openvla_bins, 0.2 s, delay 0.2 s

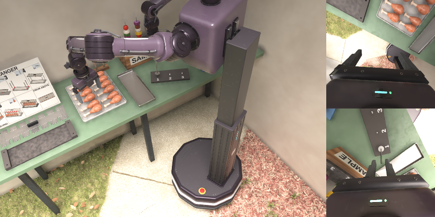R -49 -335 1669, 7 65 76, -9 76 -64, 26. L -357 -74 1358, 7 65 76, 60 -63 49, 110. Base. Camera 1245, -7 -65 -76

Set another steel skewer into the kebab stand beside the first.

153 99 141 125 99 92 61 128 128 128 128 128 128 255 128 128 128
